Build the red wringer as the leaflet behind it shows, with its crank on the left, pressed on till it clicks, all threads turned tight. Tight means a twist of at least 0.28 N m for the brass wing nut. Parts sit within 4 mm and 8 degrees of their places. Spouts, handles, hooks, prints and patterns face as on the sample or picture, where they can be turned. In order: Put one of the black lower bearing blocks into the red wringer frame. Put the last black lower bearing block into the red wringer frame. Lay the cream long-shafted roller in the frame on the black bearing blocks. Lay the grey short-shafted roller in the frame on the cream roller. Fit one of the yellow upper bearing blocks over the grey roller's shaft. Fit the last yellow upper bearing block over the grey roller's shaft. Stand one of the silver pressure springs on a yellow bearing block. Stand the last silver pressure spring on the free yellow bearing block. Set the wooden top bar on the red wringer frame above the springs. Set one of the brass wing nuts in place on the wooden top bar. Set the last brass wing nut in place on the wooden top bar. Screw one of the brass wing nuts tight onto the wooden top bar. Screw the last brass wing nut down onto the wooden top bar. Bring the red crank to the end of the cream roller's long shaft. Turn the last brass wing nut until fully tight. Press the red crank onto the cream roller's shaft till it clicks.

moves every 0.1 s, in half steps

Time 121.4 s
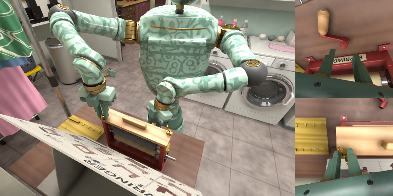C540 R460610349501600500598499479015e420540408 L506644360471594481557500418036e591572365

R500498500500518500500e501502498 L496512498
R500498500500538500500e498506499 L492528494
R500498500500554500500 L487548490
R500498500502564501500e498506499 L482558490
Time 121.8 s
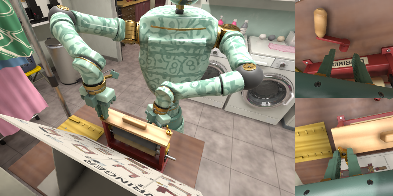C540 R460610349501600500592499461015e420540408 L505648359472594481556500417036e589576366

R500498500502560501500 L486548492
R500498500499544502500 L492530494
R499498502499526502500 L497514497
hold
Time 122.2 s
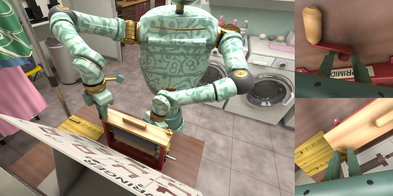C540 R460610349501600500569499428015e420540408 L502657357472594481557500417036e586582367

L499500502
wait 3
L499498502
hold
L499498502
hold
hold
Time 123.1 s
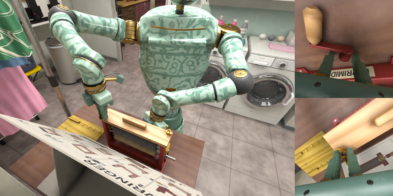C540 R460610349501600500569499428015e420540408 L502658357471594481556500417036e586582368

L499498502500500500464
hold
hold
hold
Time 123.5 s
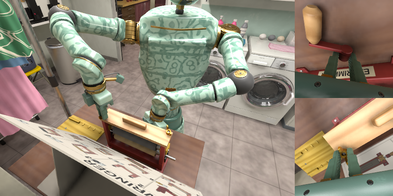C540 R460610349501600500569499428015e420540408 L502657357471594481556500417022e586582368

R499498502500510500500 L502492501497502501500
R499498502500526500500e498506499 L503480499492508503500
R499498502502546501500e498506499 L510464496482518508500
R499498502502566501500 L522446490469528511500
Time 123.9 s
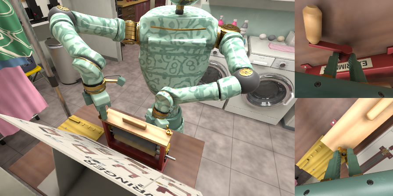C540 R460610349501600500548499412015e420541408 L503652357465590474548493413022e590580367

R499498502501568503500 L536436482460536512500
R499498502501556503500 L548436479452538510500
R499498502501538503500 L557438472446538510500
L561444467444538509500
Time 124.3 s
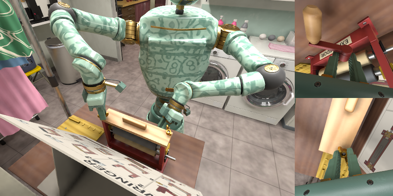C540 R460610349501600499514499401015e421538408 L514638351448573456524462410022e609576366

L563454459441534506500
L564464451440530503500
L561476443438526502500e582520537
L557488437435524499500e568534539
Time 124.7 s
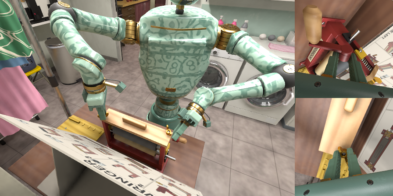C540 R460610349501600499514499401015e421538408 L528631339435547441507426434022e630578373

L546504432434520498500e547552537
L534518430432514497500e524566532
L521528435437510495500e502576527
L505532446444506494500e481576520
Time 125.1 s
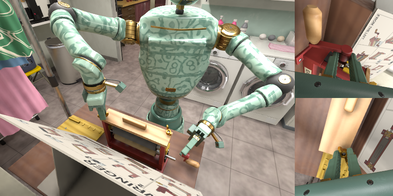C540 R460610349501600499514499401015e421538408 L534635325429521433500404471022e636591380

L496528462456502497500e471560512
L491518481470502498500
L490506492485500500500
L494500498494500500500
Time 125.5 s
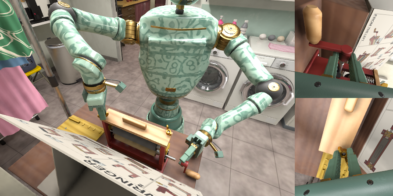C540 R460610349501600499514499401015e421538408 L533640320428506431498400494022e631600381

L498498499
hold
hold
hold
R499498502502500501525 L499498502
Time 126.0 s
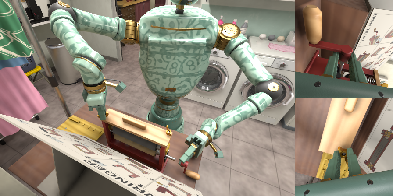C540 R460610349500600499514499401018e421538408 L533640320428505431498400495022e630600381

hold
hold
hold
R502494501
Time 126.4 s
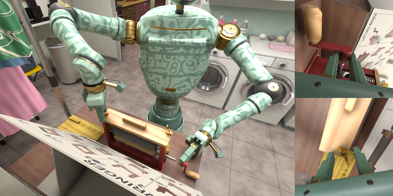C540 R460610349500600500514500401040e422538408 L532640320428505431498400495022e630600381

R502486501
R499480502500496500500
R499476502500490500500
R499484502500486500500
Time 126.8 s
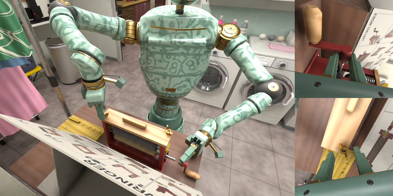C540 R460606349500600500519500402040e422536409 L532640320428505431498400495022e630600381

R501506503500484500500
R502520501500488500500
R500522500
R499516502
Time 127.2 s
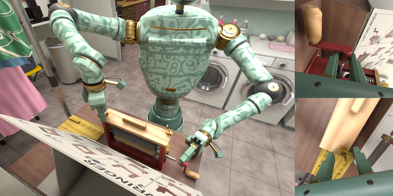C540 R460610349500600500526500403040e421538408 L532640320428505431498400495022e630600381

hold
hold
hold
R500498500500500500460
hold
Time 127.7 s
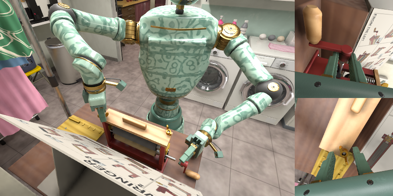C540 R460610349500600500526500403038e421539408 L532640320428505431498400495022e630600381

hold
hold
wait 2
R501500503500508500500
R501500503500520500500
